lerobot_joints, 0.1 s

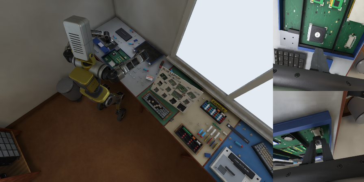R joints 97 25 -144 128 0 -30 -90, 305 -17 45, 21 59 -78, -94 34 0, 16. L joints 86 36 -104 89 87 -74 -56, 480 169 79, 0 0 -100, -94 34 0, 0. Torso joints 398. Base. Camera -311 -647 1268, 35 22 -91, 48 -88 -2
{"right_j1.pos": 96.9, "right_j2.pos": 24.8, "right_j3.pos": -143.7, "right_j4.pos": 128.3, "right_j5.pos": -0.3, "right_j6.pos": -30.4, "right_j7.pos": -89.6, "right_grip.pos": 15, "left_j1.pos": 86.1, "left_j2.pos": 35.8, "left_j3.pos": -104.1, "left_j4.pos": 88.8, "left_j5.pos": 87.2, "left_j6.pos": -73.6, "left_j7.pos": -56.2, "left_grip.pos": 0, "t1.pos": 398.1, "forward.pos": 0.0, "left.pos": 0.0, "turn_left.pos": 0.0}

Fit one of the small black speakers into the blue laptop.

{"right_j1.pos": 93.6, "right_j2.pos": 25.9, "right_j3.pos": -142.4, "right_j4.pos": 126.8, "right_j5.pos": 0.2, "right_j6.pos": -30.6, "right_j7.pos": -92.6, "right_grip.pos": 0, "left_j1.pos": 86.1, "left_j2.pos": 35.8, "left_j3.pos": -104.1, "left_j4.pos": 88.8, "left_j5.pos": 87.3, "left_j6.pos": -73.7, "left_j7.pos": -56.3, "left_grip.pos": 0, "t1.pos": 397.7, "forward.pos": -0.1, "left.pos": 0.0, "turn_left.pos": 0.0}
